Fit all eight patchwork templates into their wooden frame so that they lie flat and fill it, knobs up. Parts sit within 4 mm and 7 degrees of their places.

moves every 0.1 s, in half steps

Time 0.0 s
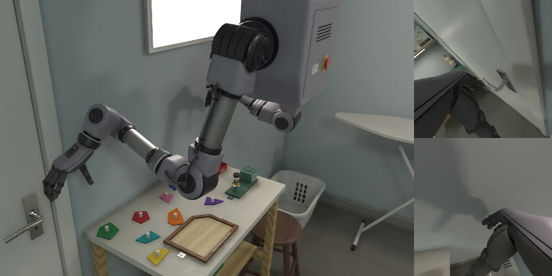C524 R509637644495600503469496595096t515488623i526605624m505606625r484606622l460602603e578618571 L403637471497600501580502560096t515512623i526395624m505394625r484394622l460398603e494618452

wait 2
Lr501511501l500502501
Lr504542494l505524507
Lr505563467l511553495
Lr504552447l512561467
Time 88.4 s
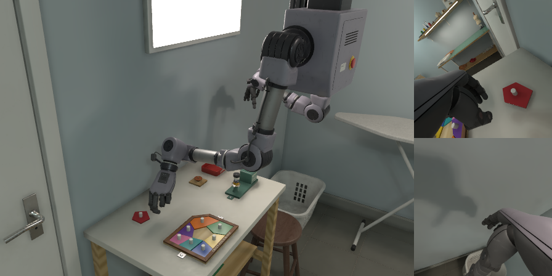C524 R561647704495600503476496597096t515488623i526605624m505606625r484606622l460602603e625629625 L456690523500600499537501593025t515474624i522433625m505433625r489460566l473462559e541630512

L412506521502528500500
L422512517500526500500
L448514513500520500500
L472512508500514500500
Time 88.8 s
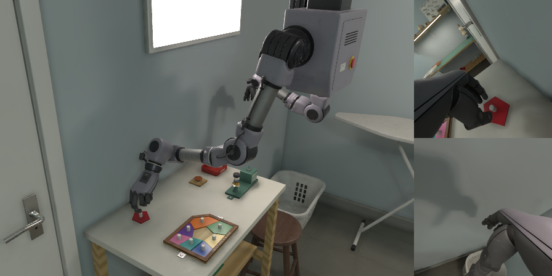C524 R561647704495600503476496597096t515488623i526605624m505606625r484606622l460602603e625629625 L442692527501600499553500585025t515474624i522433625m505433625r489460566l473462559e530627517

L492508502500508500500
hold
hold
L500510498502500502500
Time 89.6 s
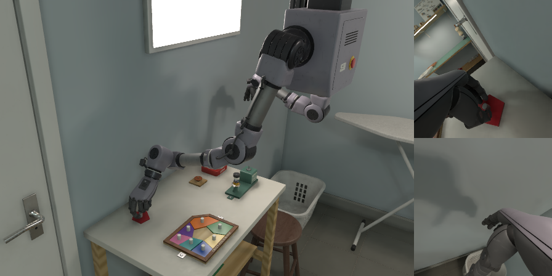C524 R561647704495600503476496597096t515488623i526605624m505606625r484606622l460602603e625629625 L441699526500600500555500584018t515469624i522436625m505435625r489460565l473462559e529627518

L500512500t500498500m500501500r500499500
Lt500496499i500502499m500502499r500500499l500500499
Lt500500501i500500499m500501500r500501500l500501500
Lt500499500i500502500m500501500
Lt500502501i500499501m500499501r500500501l500500501
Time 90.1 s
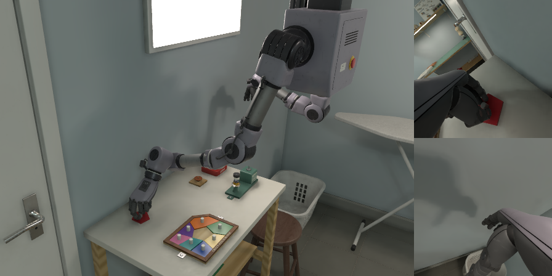C524 R561647704495600503476496597096t515488623i526605624m505606625r484606622l460602603e625629625 L441700526499600500555500584015t515468624i522438625m505437625r489460565l473463559e528627518

Lt500498500i500502501m500503501
Lt500496500i500504500m500504500
Li500505500m500505500
Lt500496500i499506500m500505500
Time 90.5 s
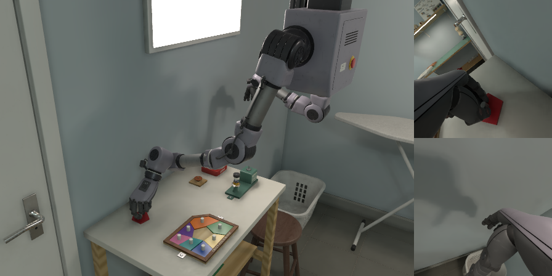C524 R561647704495600503476496597096t515488623i526605624m505606625r484606622l460602603e625629625 L441700526499600500555500584009t515465624i521442626m505441625r489460566l473462560e528627518

Lt500496500i500505500m500505500
Lt500501500i500500499m500505500
Lt500497499i500503499m500501499
Lt501492497i500505498m500502498r500500499l500500498
Lt501489497r500500497
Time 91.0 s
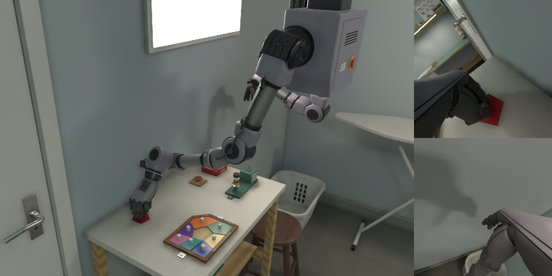C524 R561647704495600503476496597096t515488623i526605624m505606625r484606622l460602603e625629625 L441700526499600500555500584007t515465624i521444625m505443625r489460566l473462559e528627518

Lt501491497l500500497
Lm500503499r500500497
L500492500r500500497l500500498
L500482500l500500498
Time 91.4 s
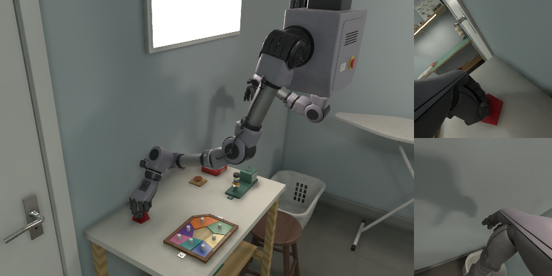C524 R561647704495600503476496597096t515488623i526605624m505606625r484606622l460602603e625629625 L441699526499600500555500584006t515464624i521443625m505443625r489460562l473462556e529627518

L500470500i500505498m500504498r500500497l500500498
L500460500t501491497r500499497l500500498
L500462500l500499498
L500472500r500499497l500499498
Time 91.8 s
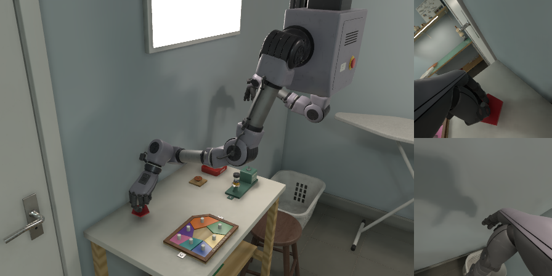C524 R561647704495600503476496597096t515488623i526605624m505606625r484606622l460602603e625629625 L441691526499600500555500584005t515464624i521444625m505443625r488459558l473462554e530628516

L500486500i500506498r500499498l500499498
Ll500499498
Lr500499499
Lr500499499l500499499
hold
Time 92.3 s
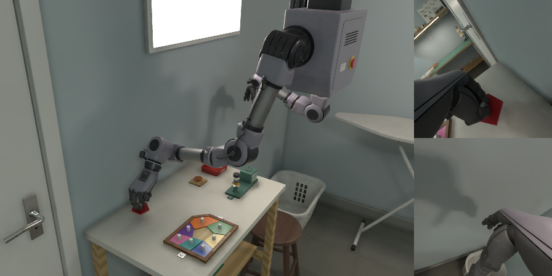C524 R561647704495600503476496597096t515488623i526605624m505606625r484606622l460602603e625629625 L441690526499600500555500584005t515464624i521444625m505444625r488458556l472461551e530628515

L502500500500508500500
L506498498498516498500
L518498492498524498500t501490497m500504498
L530500489498532500500t501489497
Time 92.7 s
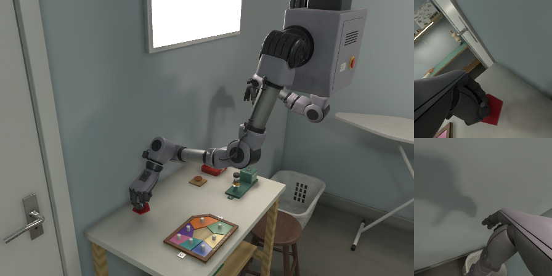C524 R561647704495600503476496597096t515488623i526605624m505606625r484606622l460602603e625629625 L443689526500600499564500577005t515464624i521444625m505444625r488457556l472460551e533628512

L550502479498536500500
L566500473498536498500
L581500465496536498500m500505498
L589500463496536500500
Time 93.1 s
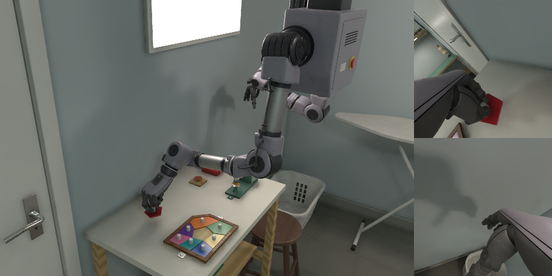C524 R561647704495600503476496597096t515488623i526605624m505606625r484606622l460602603e625629626 L457689520501600497582501557005t515464624i521443625m505443625r488457556l472460551e549629498

L593500464498534500500
L595502462498534500500
L595502460498536500500
L593500462496536498500
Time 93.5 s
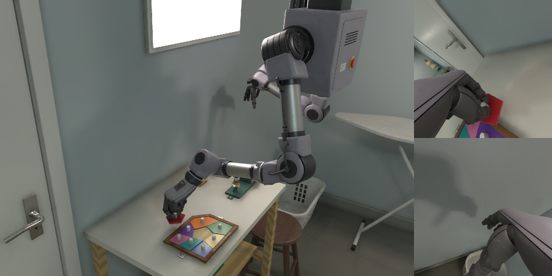C524 R561647704495600503476496597096t515488623i526605624m505606625r484606622l460602603e625629626 L478689511499600494595503532005t515464624i521444625m505443625r488457556l472460551e570622481

L587500465496536500500
L581502469498536500500
L564502473498534500500
L546504479498534500500
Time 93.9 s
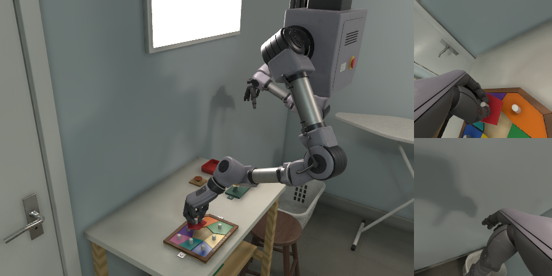C524 R561647704495600503476496597096t515488623i526605624m505606625r484606622l460602603e625629626 L495689504497600492600503506005t515464624i521444625m505443625r488457556l472460551e584611468

L530514489498532500500
L518524494498526500500
L508524498498514502500
L502516498
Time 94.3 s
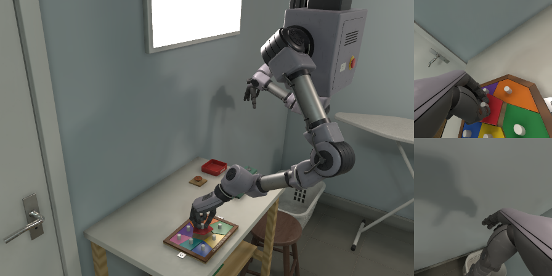C524 R561647704495600503476496597096t515488623i526605624m505606625r484606622l460602603e625629625 L500693502495599490599504486005t515464624i521444625m505443625r488457556l472460551e585607464

L500508500500502500500
hold
hold
hold
L498502500
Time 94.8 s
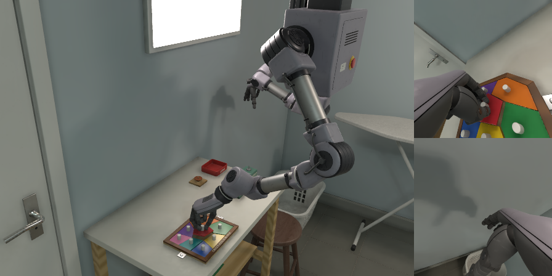C524 R561647704495600503476496597096t515488623i526605624m505606625r484606622l460602603e625629625 L500695502495599490599504485005t515464624i521444625m505443625r488457556l472460551e585607464

L498506500
L498510500
L500510500
L502506504
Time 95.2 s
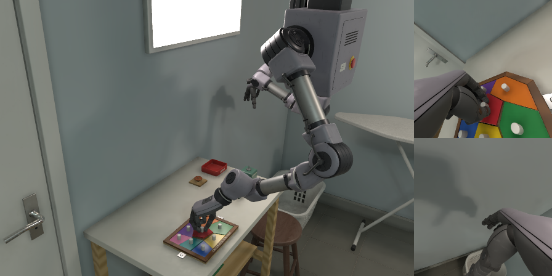C524 R561647704495600503476496597096t515488623i526605624m505606625r484606622l460602603e625629625 L499697502495599490599504486005t515464624i521444625m505443625r488457556l472460551e585608465

L502502508
L500502504506500498500
L498504498514500496500
L498506494518500496500t502491497i500505499m500504498
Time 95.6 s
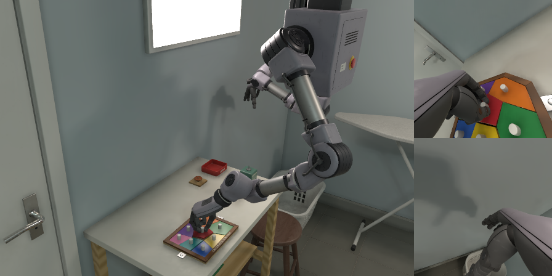C524 R561647704495600503476496597096t515488623i526605624m505606625r484606622l460602603e625629625 L499697503497600497599503486005t515464624i521444625m505443625r488457556l472460551e584608464

L498508494516500496500t501494498i500503499m500502499
L498504496510500496500t500498500i500501500m500501500
L500500500t499500500i500500499m500499500
Lt500501500i500499500
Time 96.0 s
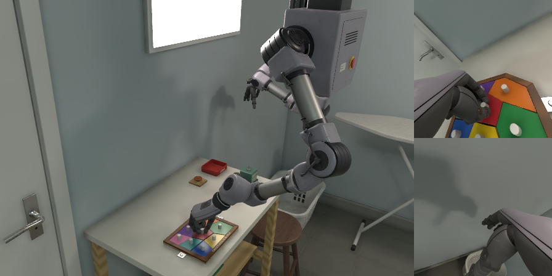C524 R561647704495600503476496597096t515488623i526605624m505606625r484606622l460602603e625629625 L499698503499600503599502486007t515465625i521443625m505442625r488457556l472460551e582606461

hold
Lt500501500i500499500m500499500
Lt500503500i500497500m500497500
Lt500506500i501494500m500493500r500501503l500501502
Lt500505500m500494500r500501505l500501504
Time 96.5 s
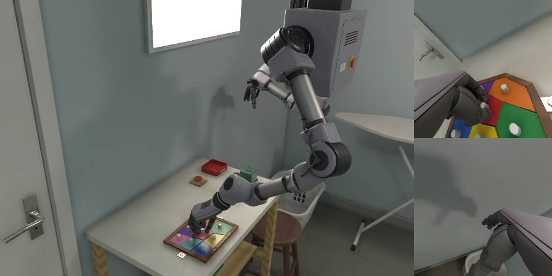C524 R561647704495600503476496597096t515488623i526605624m505606625r484606622l460602603e625629625 L500698503499600503599502486016t515469624i522438625m505437625r488458557l472461552e582606461

Lt500503500m500497500r500501505l500501504
Lr500501506l500501505
Li500499500r500501505l500501504
Lr500501504l500501504
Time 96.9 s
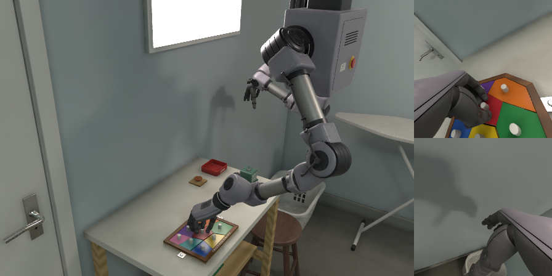C524 R561647704495600503476496597096t515488623i526605624m505606625r484606622l460602603e625629625 L500698503499600503599502486020t515471624i522436625m505436625r489459564l473462558e582606461

hold
Lr500501501
hold
Lr500500501
Lt500501500i500499500m500498500
L500490500t500502500i500498500m500497500
L500478500t500501500m500498500
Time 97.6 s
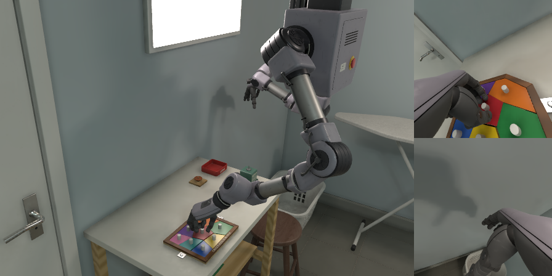C524 R561647704495600503476496597096t515488623i526605624m505606625r484606622l460602603e625629625 L500697503499600503599502486023t515472624i522434625m505434625r489460566l473462559e582606461

L500462500500498502500t500504500i500496500m500496500
L500448500498496506500t501507500i501493500m500494500
L502444500496492514500t501510500i501490500m500491500
L504446500496486522500t500511500i501489500m500489500
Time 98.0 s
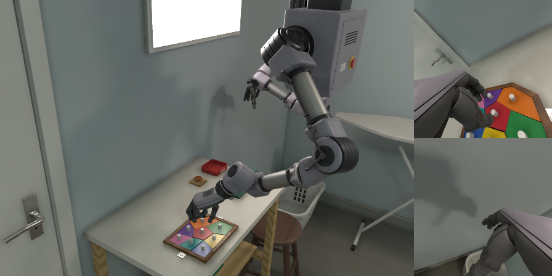C524 R561647704495600503476496597096t515488623i526605624m505606625r484606622l460602603e625629625 L499685503491600501599509491039t515480625i523426626m505426625r489460566l473462559e584601456

L506448502496482528500t500511500i501489500m500489500
L506450502496482528500t500512500i501489500m500489500
L504454502496482528500t500512500i501489500m500489500
L502454502495482530500t500512500i501489500m500488500
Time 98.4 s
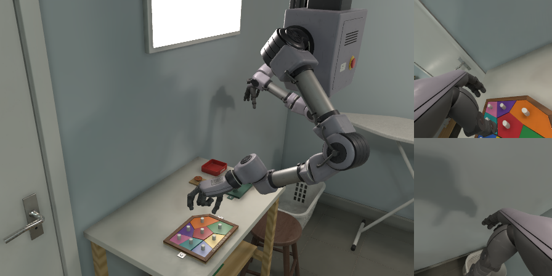C524 R561647704495600503476496597096t515488623i526605624m505606625r484606622l460602603e625629625 L499674503470595495595530504067t515494625i524412626m505412625r489460566l473462559e591598458

L504454502497482530500t500511500i501489500m500488500
L506456502499482530500t500511500i501491500m500489500
L504460502499484530500t500511499i501491500m500489500
L504462502500486528500t500509498i501494499m500491500
